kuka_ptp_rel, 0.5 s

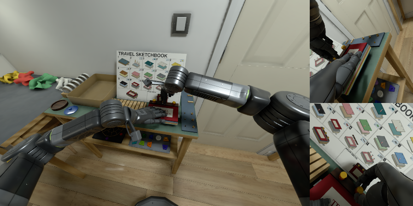R joints 101 21 -85 92 57 -78 69, 595 -12 880, 0 5 -100, 100 8 1, 11, tips 15 34 124, 24 60 126, 6 60 125, -10 40 59, -21 40 54. L joints 66 41 -57 126 54 -72 26, 453 55 832, 9 -8 -99, -67 73 -12, 30, tips 56 -104 75, 27 -143 96, 4 -153 102, -18 -145 98, -40 -123 85. Torso joints 173. Base. Head 4 33. Camera 171 6 1258, 73 6 -68, 7 -100 -1

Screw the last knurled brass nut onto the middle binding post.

R: PTP_REL {A1 3.24, A2 -8.90, A3 -3.67, A4 -8.65, A5 2.53, A6 -15.18, A7 25.35}
R: GRIP(14.4)
R: SET_thumb({thumb_x -1.8, thumb_y -14.5, thumb_z 4.3})
R: SET_index({index_x 1.3, index_y 7.6, index_z 1.8})
R: SET_middle({middle_x 0.4, middle_y 7.7, middle_z 2.3})
R: SET_ring({ring_x 0.4, ring_y 0.0, ring_z 1.0})
R: SET_little({little_x 0.1, little_y 0.2, little_z 1.0})
L: PTP_REL {A1 0.25, A2 -0.13, A3 0.05, A4 0.22, A5 0.00, A6 -0.34, A7 0.25}
L: GRIP(14.7)
SET_torso({t1 -1.0})
